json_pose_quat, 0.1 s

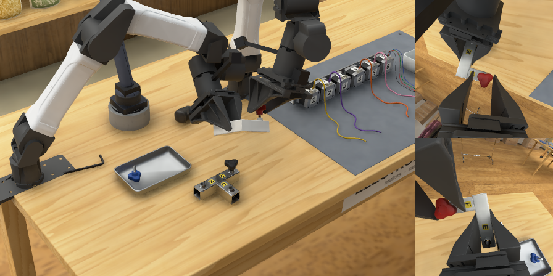R 325 61 144, 83 -31 -46, -15 -92 36, 25. L 332 118 171, 10 -39 -91, 3 92 -39, 40. Camera 1216 -700 986, -63 49 -60, 60 80 2
{"right": {"position": [0.325, 0.061, 0.144], "rotation": [0.196, 0.853, 0.026, 0.483], "gripper": 0.025}, "left": {"position": [0.332, 0.118, 0.171], "rotation": [0.052, 0.004, 0.978, -0.201], "gripper": 0.040}}

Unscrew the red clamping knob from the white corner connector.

{"right": {"gripper": 0.015}, "left": {"position": [0.332, 0.120, 0.170], "rotation": [0.068, 0.096, 0.983, -0.142]}}
